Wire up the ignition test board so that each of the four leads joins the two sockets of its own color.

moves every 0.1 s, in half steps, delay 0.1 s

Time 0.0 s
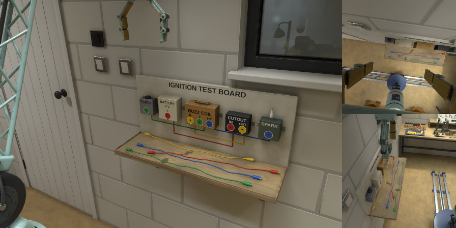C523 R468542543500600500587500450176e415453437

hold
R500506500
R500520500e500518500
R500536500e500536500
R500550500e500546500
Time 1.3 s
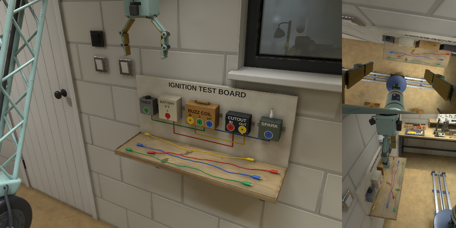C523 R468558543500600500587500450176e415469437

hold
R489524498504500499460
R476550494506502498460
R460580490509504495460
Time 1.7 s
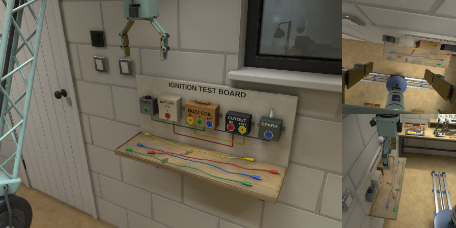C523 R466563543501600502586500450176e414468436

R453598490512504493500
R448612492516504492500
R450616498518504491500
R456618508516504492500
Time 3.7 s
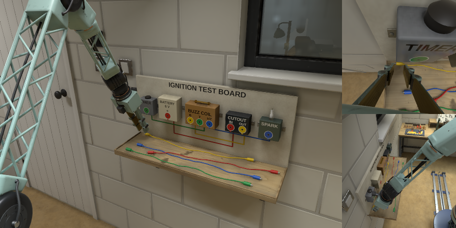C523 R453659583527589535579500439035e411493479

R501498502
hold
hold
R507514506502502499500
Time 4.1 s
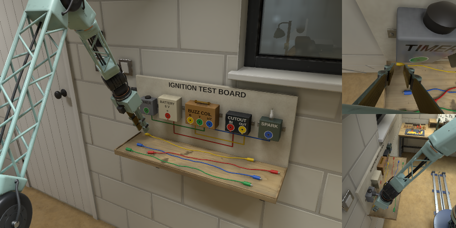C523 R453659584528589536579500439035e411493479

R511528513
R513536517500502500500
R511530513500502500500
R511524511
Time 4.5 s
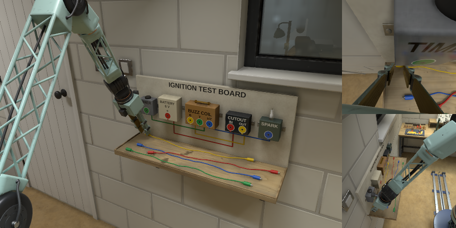C523 R455665586528589535578500437035e413498484

R508522510
R505516507
hold
R501504502
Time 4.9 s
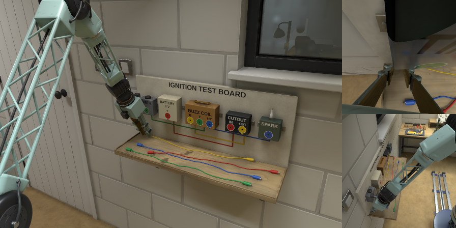C523 R456668587528589536578500437035e414500486

hold
R500504500
R500504500500500500490
R500504500500500500490
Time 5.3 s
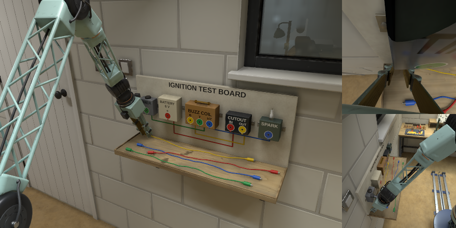C523 R456668588529589536578500437035e414500487

R500504500500500500490
R500504500500500500493
hold
hold
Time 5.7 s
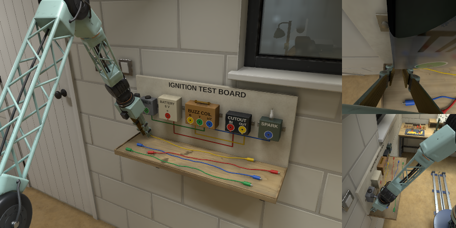C523 R457668587529589536578500437027e414500487

R500504500498500501493
R500504500498500501504
hold
R500504500
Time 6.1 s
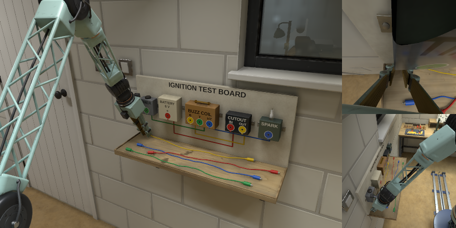C523 R457668588529589535578499437027e413500487

R500504500501500502500
hold
hold
R488502481495500504500
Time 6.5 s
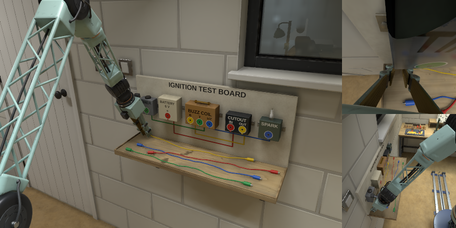C523 R457668588529589536578500437027e414500487

R479500461493500505500
R470498445492500507500
R469498441490500508500
R471502447488500509500
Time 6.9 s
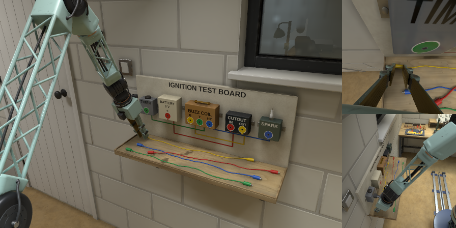C523 R451667578525591532578500437027e412496482

R475504458490500506510
R486504475493500505508
R493502488
hold
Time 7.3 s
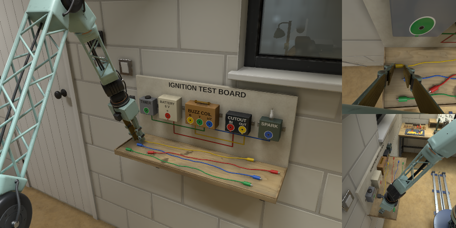C523 R448668573523593529578500437035e411494480

R499498498
R496482495498496501500
R492466490498490501500
R495468491496480501500
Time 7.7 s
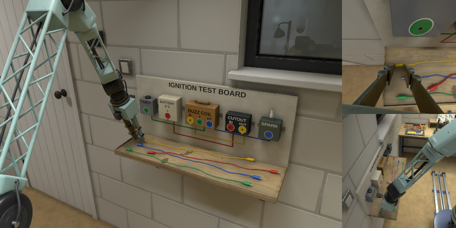C523 R447664571522593528580500440035e411492478

R501488497494470500500
R505502502492466501500
R504502500492464501500
R504500499492462501500
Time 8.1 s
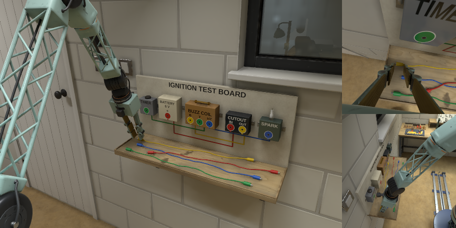C523 R448662571515595528591497459035e414491476

R504502500492462501500
R504500500493458498500
R504500500490452497500
R504500500490448497500
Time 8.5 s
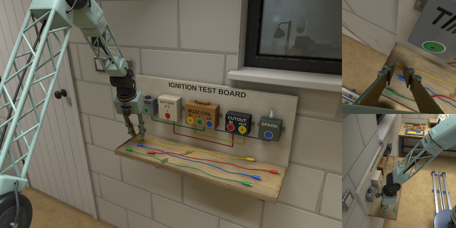C523 R448663571508596525599495489035e417492476

R507500502490444495500
R508500499492442495500
R507500502491442493500
R506502500493442492500
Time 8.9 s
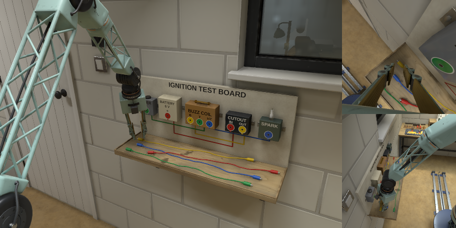C523 R450663571502598520595492530035e421494477

R507500502493442492500
R508500499494444490488
R507500502494446490500
R504500500496456491500
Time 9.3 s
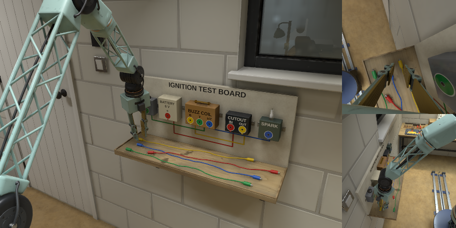C523 R451663571501599516574488566034e422496479

R504500500498468494500
R503500501500480496500
hold
R500500500
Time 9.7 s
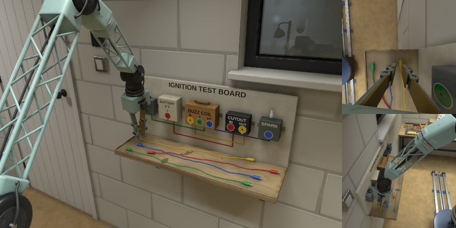C523 R452663571502599516562487577023e422496479

hold
hold
R501504504500490500500
R504508509502480499500
R506514510502476499500
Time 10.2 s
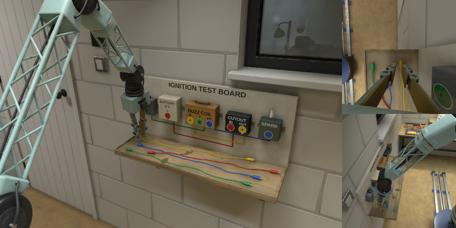C523 R452663572501599516558486580023e423497480

R506516510502478499500
R504522509502486499500
R500526506503494501500
R499518503
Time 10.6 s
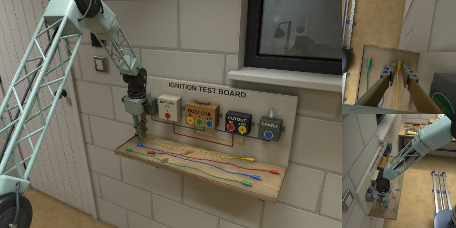C523 R453667574500599517547485587023e425500483

R501510502
hold
hold
R500504500500500500477
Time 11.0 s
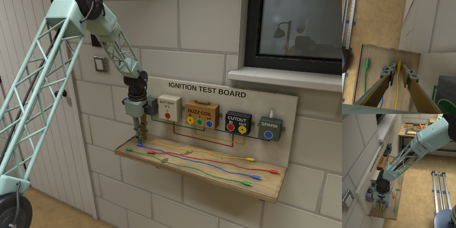C523 R453669574499598517547485587023e425500483

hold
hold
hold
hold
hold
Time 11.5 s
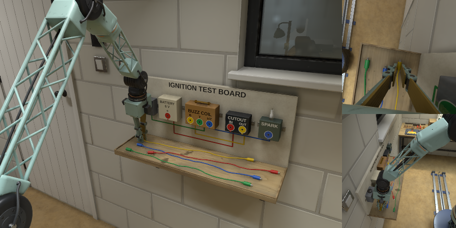C523 R453669574499598517547485587014e425500483

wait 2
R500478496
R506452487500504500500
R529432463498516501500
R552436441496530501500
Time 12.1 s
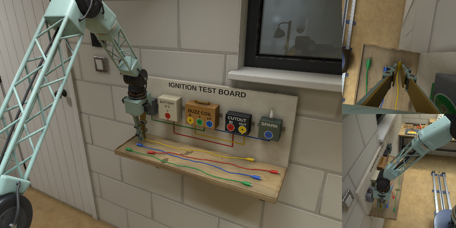C523 R454662572500598518549484586014e424495477

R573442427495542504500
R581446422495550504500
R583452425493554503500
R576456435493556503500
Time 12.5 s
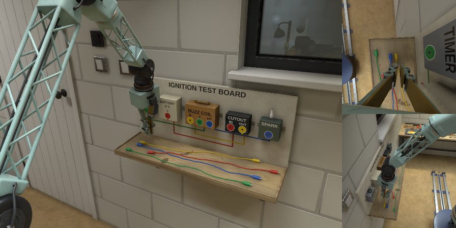C523 R469651557502599517574487566000e429487464

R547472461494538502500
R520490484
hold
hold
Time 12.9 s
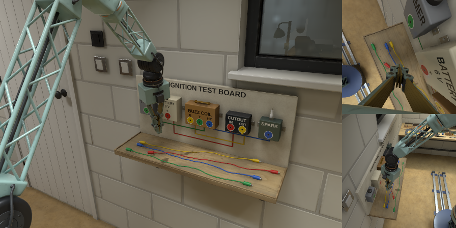C523 R477646550503599514586490549000e431485460

hold
R486506503500490500523
R471510507499478503500
R452518514499466503500
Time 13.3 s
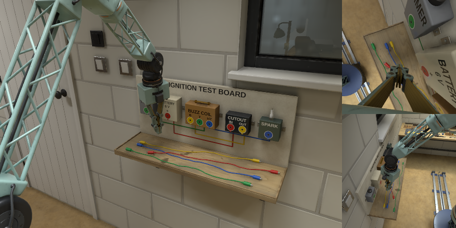C523 R475646550503599514584490553003e430485461

R441522525496458501500
R440526538496452501500
R447528552497450503500
R461540554497454503500
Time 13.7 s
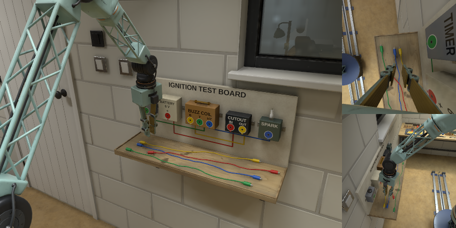C523 R463651557498599511564493577023e427490469

R471550548499464503500
R484550530501480502500
R494540513
R499522503503500501500
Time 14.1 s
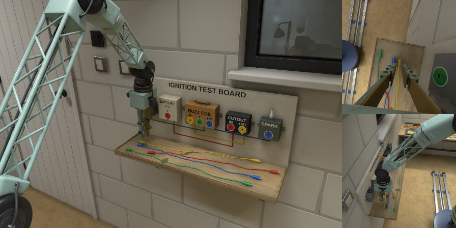C523 R458660565495600508545495589023e428497478

hold
R500500500
hold
R501504502
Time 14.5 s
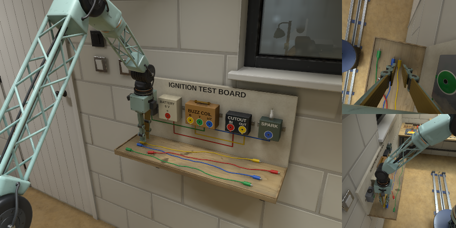C523 R458662565495599509546495589023e429498479

R500514504
R497526508
R497532508
R498528505
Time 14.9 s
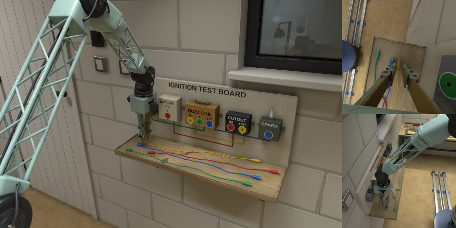C523 R458666566494599509546495589023e429500481

R499518503
R498510501
hold
R499504498500500500477
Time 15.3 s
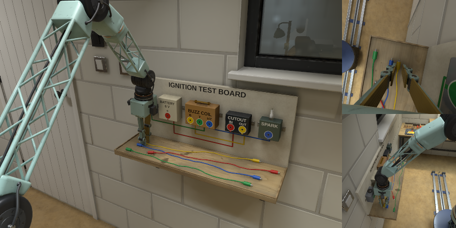C523 R458669567494599509546495589023e430502483

hold
hold
R501502502
hold
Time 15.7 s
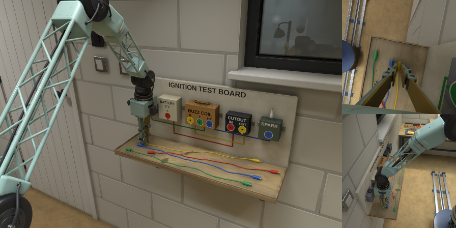C523 R457669566494599508546495589014e430502483

hold
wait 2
R501478497
R505454492500504500500
R520438473500520500500
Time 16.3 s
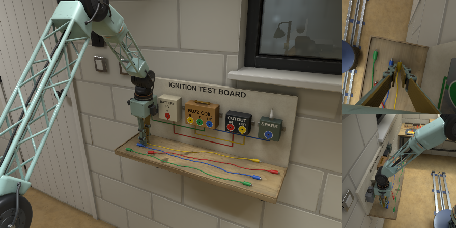C523 R458667566495599509546495589013e429499480

R534442455498538501500
R542452443499552503500
R545458440497556503500
R548464441496556501500
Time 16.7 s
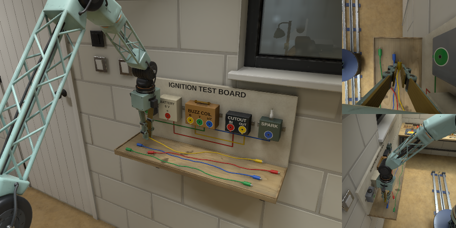C523 R464655557496599511570495572013e430490468

R551464444494556500500
R555462447496558500500
R558462450496558501500
R560462456496556501500
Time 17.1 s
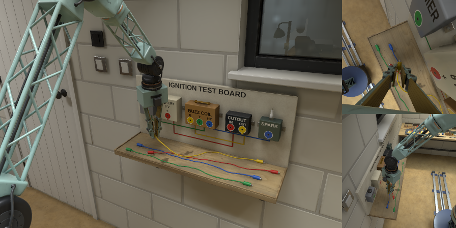C523 R474649547499599511591497542013e432486461

R563462463496556501500
R567462468496556501500
R570460471498556501500
R572464477498556501500
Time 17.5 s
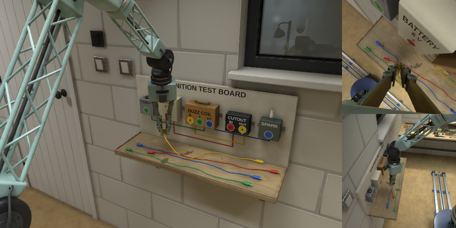C523 R488639537501600509600499497013e436482451

R572464481497556499500
R570466486497554499500
R566468494499548498500
R552480512499530498500
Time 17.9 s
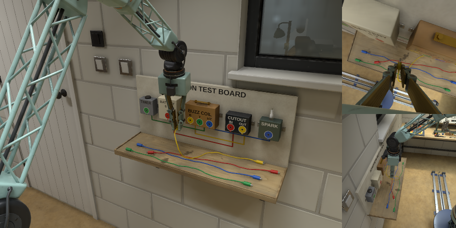C523 R501632533503600508593500463013e440482449

R533492524499514498500
R517500521
R505500509
hold
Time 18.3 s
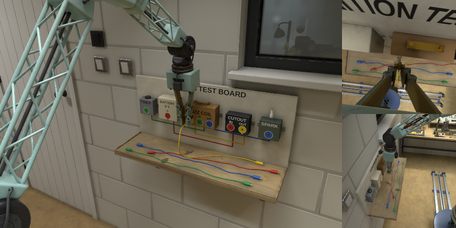C523 R509630536504600507586500450013e443485451

hold
hold
hold
R503500507
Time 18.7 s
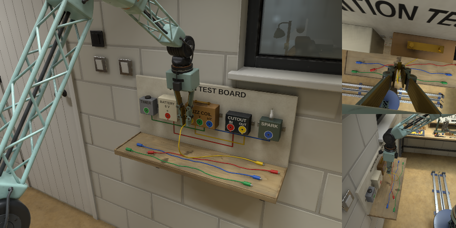C523 R509630536505600508586500450013e443484451

R506502515501500502500
R506502517
R508502514
R507498512
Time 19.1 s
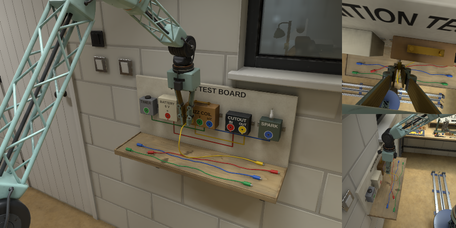C523 R510630539504600507586501450013e444486453

R506500510
R506500510502500499500
R507500512504500499500
R508500516
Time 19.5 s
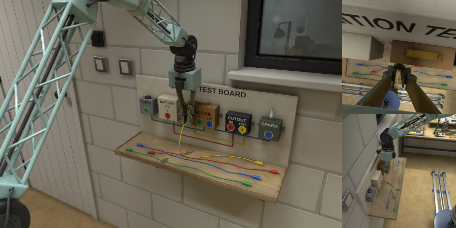C523 R511630540504600508586501450013e445487454

R508500516
R507500512
hold
hold
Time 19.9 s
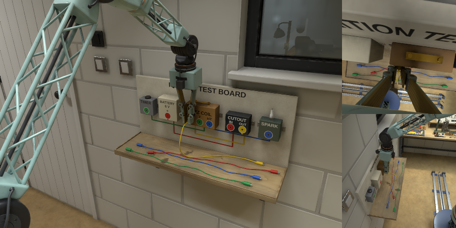C523 R512630541503600507587501450013e446488455

R501502504501500497500
R497500499499500498500
R497500497500500500500
hold
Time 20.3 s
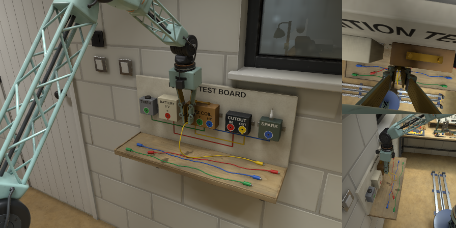C523 R512630541505600507586500450013e445487454

hold
R500500500500500500500
hold
hold
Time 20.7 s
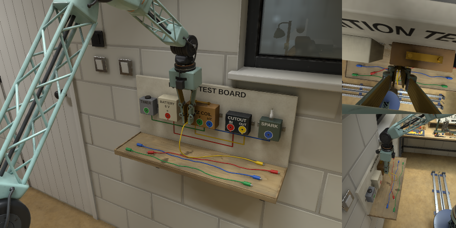C523 R512630541504600508586500450013e445487454

hold
R500500500500500500510
hold
hold
hold
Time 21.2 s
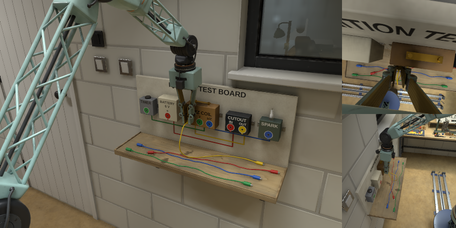C523 R512630541504600508586501450024e445487454

R499498498
R493482492498498501500
R485460482498494501500
R468460484500476500500
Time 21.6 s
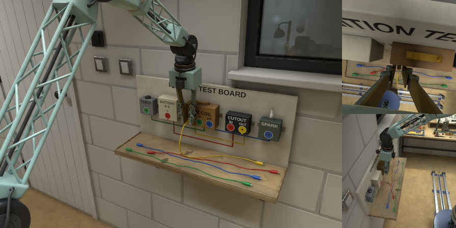C523 R511628540503600507587501451024e443485452

R454482492500456500500
R449508502498444501500
R450518504499440503500
R455526505501438502500
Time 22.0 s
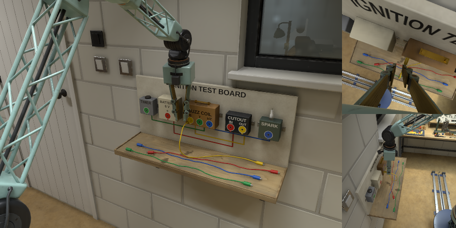C523 R502625539502600508598500480024e439482450

R458534503501438502500
R461538504499438503500
R461538504499438503500
R461540504501440502500
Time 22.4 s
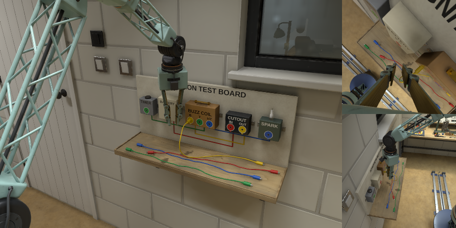C523 R493632540497600507597501525024e438484453

R460538502501440502500
R462538502501440502500
R460540502499438503500
R460538502499438503500
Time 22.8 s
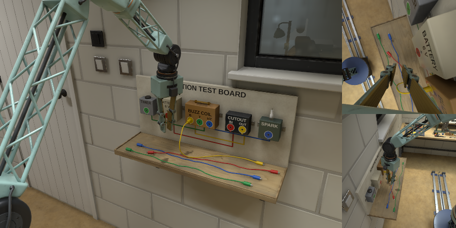C523 R485640541494600505577501564024e438486458

R461540504501438502500
R463538504501440502500
R463540504501440502500
R463548504498442501500
